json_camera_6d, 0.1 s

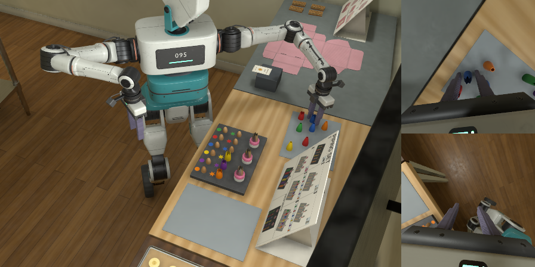R -248 -9 1473, -2 70 71, -53 -61 58, 57. L 527 -65 1773, -2 70 71, 40 66 -64, 42. Base. Camera 1223, 2 -70 -71
{"right": {"position": [-0.248, -0.009, 1.473], "rotation": [-0.845, 0.368, -0.388, -0.534, -0.612, 0.583], "gripper": 0.057}, "left": {"position": [0.527, -0.065, 1.773], "rotation": [0.917, -0.269, 0.293, 0.397, 0.658, -0.640], "gripper": 0.042}, "base": [0.000, 0.000, 0.000]}

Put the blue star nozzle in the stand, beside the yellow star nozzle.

{"right": {"position": [-0.248, -0.009, 1.473], "rotation": [-0.845, 0.368, -0.388, -0.534, -0.612, 0.583], "gripper": 0.057}, "left": {"position": [0.527, -0.065, 1.773], "rotation": [0.918, -0.269, 0.293, 0.397, 0.658, -0.640], "gripper": 0.002}, "base": [0.000, 0.000, 0.000]}
